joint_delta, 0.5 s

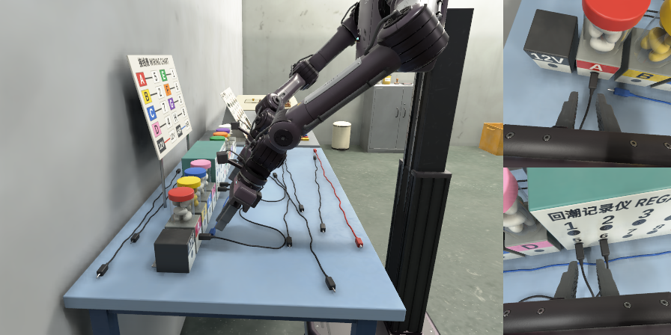R joints 47 2 -85 63 -29 -62 -67, 537 83 81, 55 -3 -84, -7 -100 -1, 25. L joints 40 66 -81 85 -17 -22 -83, 530 409 76, 55 5 -84, 10 -99 0, 25. Torso joints 914. Base. Camera 407 1150 462, 6 -95 -31, -100 -6 0

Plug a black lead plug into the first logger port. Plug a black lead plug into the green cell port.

R432533560572500358592503 L444544522592494346693503 B500500500
